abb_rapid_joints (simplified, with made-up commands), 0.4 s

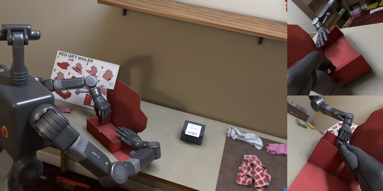R joints 38 28 -35 62 111 -75 -83, 480 -113 5, -7 55 -84, 11 84 54, 28, tips 48 106 75, 27 144 97, 4 153 102, -17 145 97, -39 123 85. L joints 50 31 -48 75 93 -73 -66, 499 115 45, 3 -15 -99, 2 99 -15, 6, tips 16 -30 124, 18 -57 125, 7 -45 61, -10 -40 63, -21 -39 57. Torso joints 321. Base. Camera -494 -1154 1114, 63 61 -48, 74 -67 12
T_ROB_R: MoveAbsJ [37.7,27.7,-35.5,61.9,111.4,-74.5,-83.2], v10, fine, tool0;
T_ROB_R: g_MoveTo 27.8;
T_ROB_R: Set_thumb [48.3,105.7,75.0];
T_ROB_R: Set_index [27.0,143.7,97.0];
T_ROB_R: Set_middle [4.5,153.1,102.3];
T_ROB_R: Set_ring [-17.4,145.1,97.1];
T_ROB_R: Set_little [-39.4,122.7,84.8];
T_ROB_L: MoveAbsJ [50.1,31.4,-48.1,75.4,92.8,-73.4,-66.3], v10, fine, tool0;
T_ROB_L: g_MoveTo 6.4;
T_ROB_L: Set_thumb [15.6,-29.6,123.6];
T_ROB_L: Set_index [18.3,-56.5,125.1];
T_ROB_L: Set_middle [7.0,-45.5,61.5];
T_ROB_L: Set_ring [-9.6,-39.7,63.3];
T_ROB_L: Set_little [-21.0,-39.4,56.7];
Set_torso [320.8];
Set_base [0.0,0.0,0.0];

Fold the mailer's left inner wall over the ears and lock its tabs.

T_ROB_R: MoveAbsJ [37.1,27.4,-35.8,61.0,111.0,-74.5,-83.9], v30, fine, tool0;
T_ROB_R: g_MoveTo 30.5;
T_ROB_R: Set_thumb [55.0,102.3,76.1];
T_ROB_R: Set_index [27.1,143.9,97.1];
T_ROB_R: Set_middle [4.4,153.2,102.1];
T_ROB_R: Set_little [-40.0,120.8,86.5];
T_ROB_L: MoveAbsJ [49.5,30.7,-48.7,73.4,92.5,-73.5,-67.3], v30, fine, tool0;
T_ROB_L: g_MoveTo 1.7;
T_ROB_L: Set_thumb [15.6,-33.0,123.2];
T_ROB_L: Set_index [18.4,-57.7,125.1];
T_ROB_L: Set_middle [6.8,-44.1,75.9];
T_ROB_L: Set_ring [-9.7,-39.8,63.8];
T_ROB_L: Set_little [-20.7,-39.4,56.7];
Set_torso [319.5];
Set_base [0.0,-0.1,0.0];
